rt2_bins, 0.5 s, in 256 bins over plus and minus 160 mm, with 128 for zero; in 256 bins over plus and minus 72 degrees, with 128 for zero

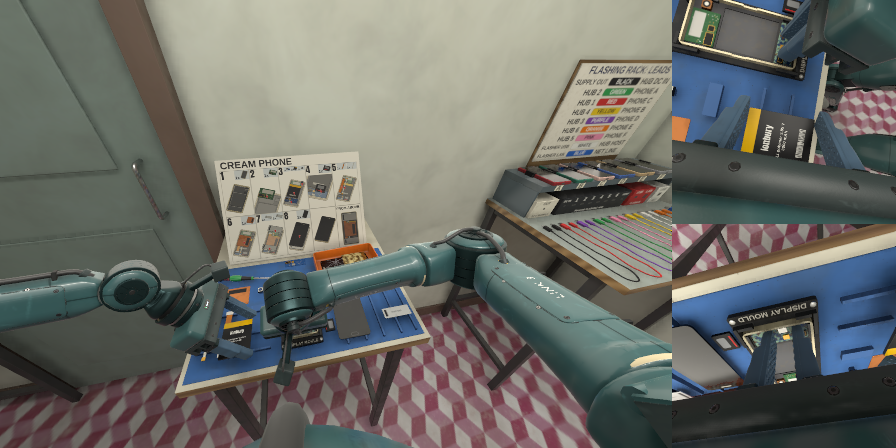R 389 17 23, 34 1 -94, -3 100 0, 18. L 381 115 54, 1 -58 -82, -100 -3 0, 71. Base. Camera 116 -16 481, 80 -14 -58, -18 -98 0

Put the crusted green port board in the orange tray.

0 128 128 129 128 128 128 236 128 128 128 128 128 128 96 128 128 128
